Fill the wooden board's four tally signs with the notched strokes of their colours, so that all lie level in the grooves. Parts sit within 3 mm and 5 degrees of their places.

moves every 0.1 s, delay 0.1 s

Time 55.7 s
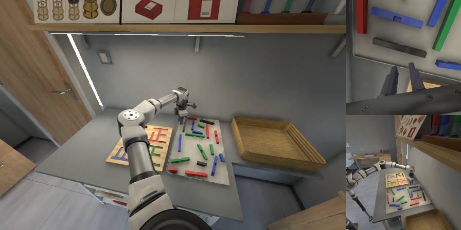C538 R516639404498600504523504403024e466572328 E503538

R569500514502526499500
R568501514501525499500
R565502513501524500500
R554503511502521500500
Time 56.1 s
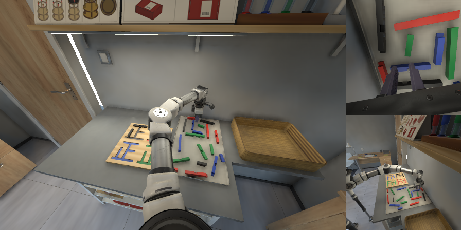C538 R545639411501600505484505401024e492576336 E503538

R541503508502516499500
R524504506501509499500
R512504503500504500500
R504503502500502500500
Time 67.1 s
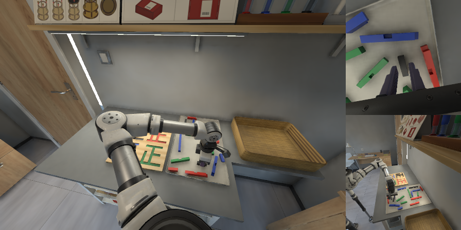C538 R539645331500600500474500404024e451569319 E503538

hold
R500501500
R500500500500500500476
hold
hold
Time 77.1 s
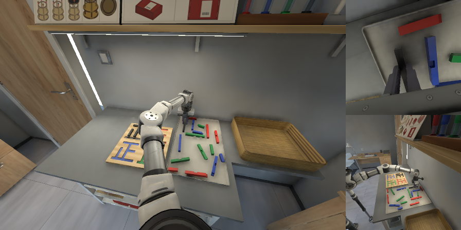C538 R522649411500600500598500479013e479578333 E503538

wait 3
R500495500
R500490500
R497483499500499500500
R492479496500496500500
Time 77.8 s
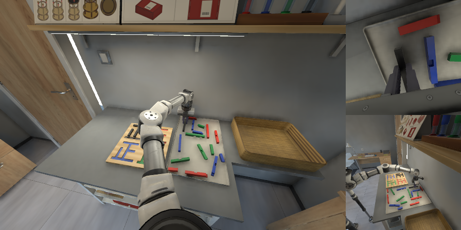C538 R522647411500600500598500479013e479577333 E503538

R480479492500490500500
R468483487500484500500
R454490483500477499500
R445496479500472499500
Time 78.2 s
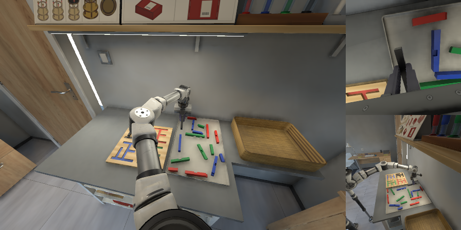C538 R514638408499600500600501493013e470571329 E503538

R439499476499469500500
R437500475499468500500
R437500475500468500500
R437500475500468500500
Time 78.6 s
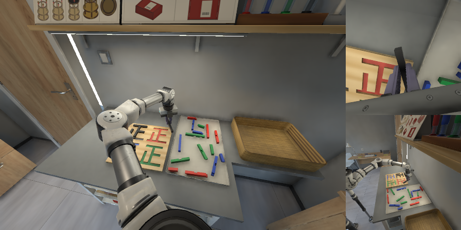C538 R489637397500600500593500537013e449567317 E503538

R437500476499468500500
R437500476499468500500
R437500476499468500500
R438500476500469500500
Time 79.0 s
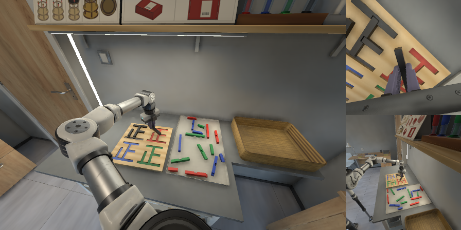C538 R462637386500600500565500576013e434563302 E503538

R443502477500471500500
R450504480500474500500
R463505486500481500500e489504482
R476505491500488500500
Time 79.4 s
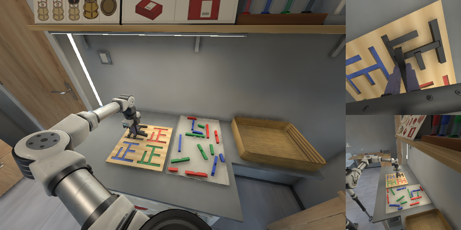C538 R438638376500600500527500596013e426562289 E503538

R488506495
R496505499500498501500
R500505500
R501503500
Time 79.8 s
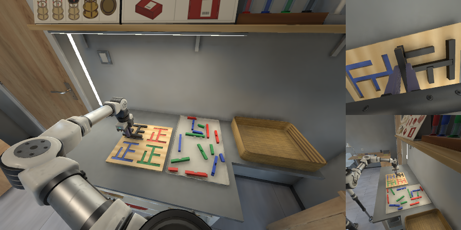C538 R431640374500600500516500599013e424563285 E503538

hold
hold
R500501500
R500502500499501499500
R501504500
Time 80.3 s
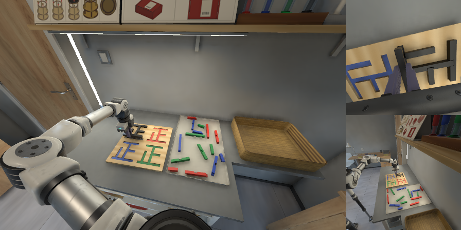C538 R431641373499600500515500599013e424564286 E503538

R501505500499500499500
R500506500
R500505501
R500505501
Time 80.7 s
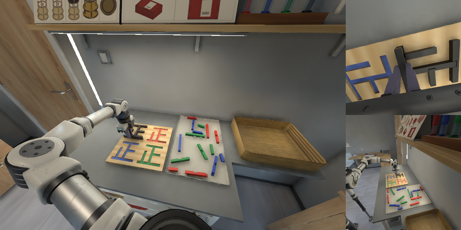C538 R431643373501600499516501599013e424565286 E503538

R500504501
R500504501
R500503500
R500503500
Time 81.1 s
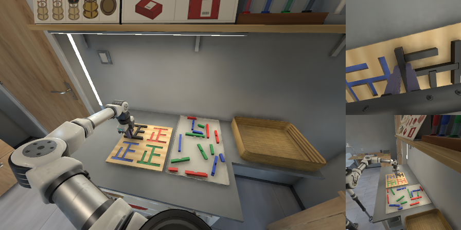C538 R431645374501600499516501599013e424566287 E503538

R500504500
R500504500
R500503500
hold
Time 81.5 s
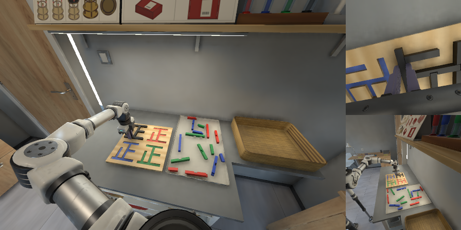C538 R431647374501600499516501599013e424567287 E503538

hold
R500501500500500500511
hold
hold
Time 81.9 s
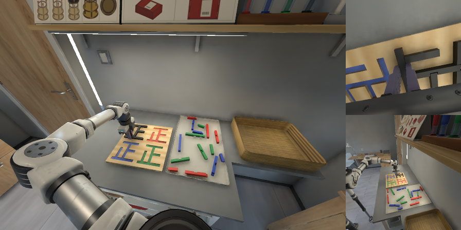C538 R431647374500600499516501599013e424567287 E503538

R500501500500500499500
hold
hold
R500498500
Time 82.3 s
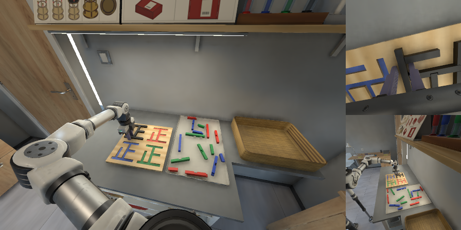C538 R431647374501600499516500599024e424567287 E503538

R500495500
R502490500500501500500
R506486500500502500500
R515485501500505500500
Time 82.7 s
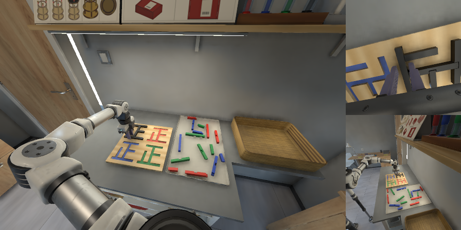C538 R432644374501600499517500599024e424566287 E503538

R529487501500509500500
R545491501500514500500
R558495501500518500500
R567499502500520500500
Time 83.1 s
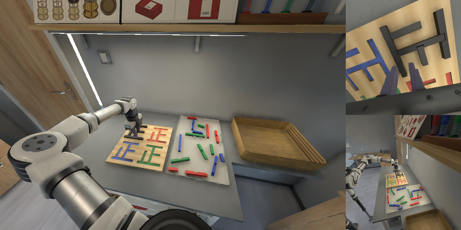C538 R446639374501600500532500595024e425562288 E503538

R570500502500521500500
R570500501500522500500
R570500501500522500500
R571500502500522500500
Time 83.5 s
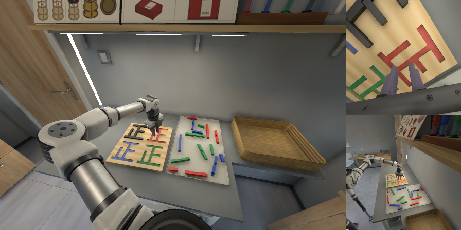C538 R476639376500600499561500580024e432561298 E503538

R571500502500522500500
R571500501500522500500
R571500501500522500500e534507531
R571500501500522500500
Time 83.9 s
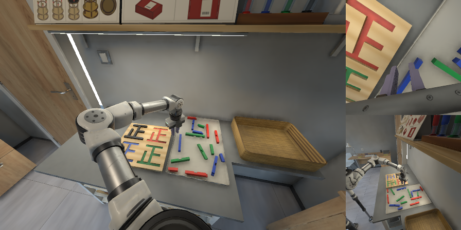C538 R507639377499600499583501555024e445561312 E503538

R571501501500522499500
R570500502501522499500
R570500501501522500500
R570500501500522500500
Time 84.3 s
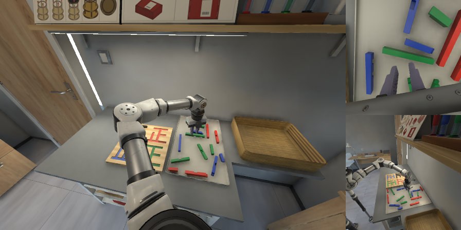C538 R537639378500600500597500525024e463564325 E503538

R569501501500521499500
R561502501500519499500
R549503501501515500500
R533503501501510500500
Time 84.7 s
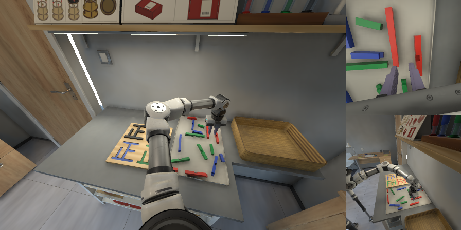C538 R565640379499600499600500495024e486568334 E503538

R518504500501506499500
R507504501
R502503501
R501501500500500500500
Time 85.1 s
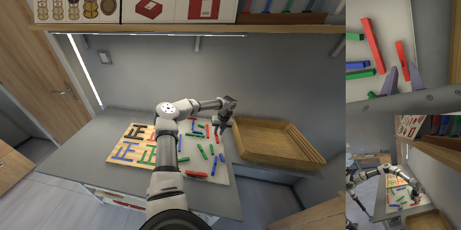C538 R572641379500600500599500488024e494570335 E503538

hold
hold
R499500500
hold
R500504501
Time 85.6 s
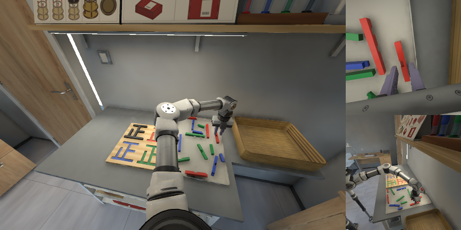C538 R572642379500600500599500488024e495570335 E503538

R500510501
R499514501
R499515501
R500512500500500500476
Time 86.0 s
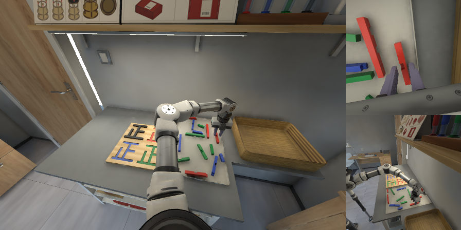C538 R572645379500600500599500488024e495572335 E503538

R500507500
hold
hold
hold
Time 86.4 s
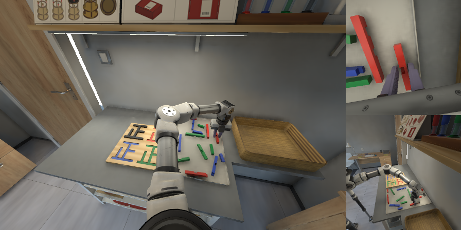C538 R572649379500600500599500488014e495574336 E503538

hold
hold
R500495500
R500489500
R497483500500499500500
